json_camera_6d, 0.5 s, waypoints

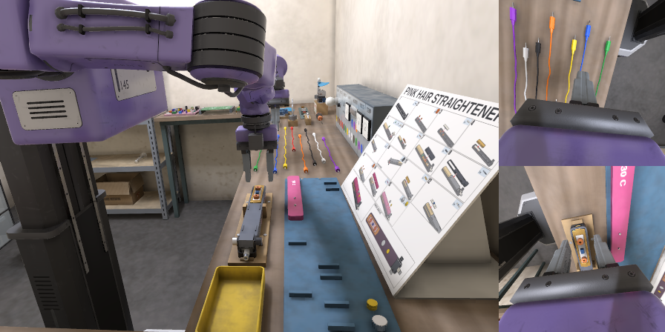R 25 24 791, 6 95 32, 99 -3 -12, 44. L 90 -131 1088, 3 100 -2, -99 3 12, 0. Base. Camera 348, -7 -95 -32
{"right": {"position": [0.025, 0.024, 0.791], "rotation": [0.109, -0.325, 0.939, 0.992, -0.026, -0.124], "gripper": 0.044}, "left": {"position": [0.090, -0.131, 1.088], "rotation": [-0.124, -0.020, -0.992, -0.992, 0.029, 0.123], "gripper": 0.000}, "base": [0.000, 0.000, 0.000]}

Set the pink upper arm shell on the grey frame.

{"right": {"position": [0.107, 0.003, 0.847], "rotation": [0.108, -0.323, 0.940, 0.992, -0.029, -0.124], "gripper": 0.048}, "left": {"position": [0.089, -0.131, 1.087], "rotation": [-0.124, -0.022, -0.992, -0.992, 0.033, 0.123], "gripper": 0.000}, "base": [0.000, 0.000, 0.001]}
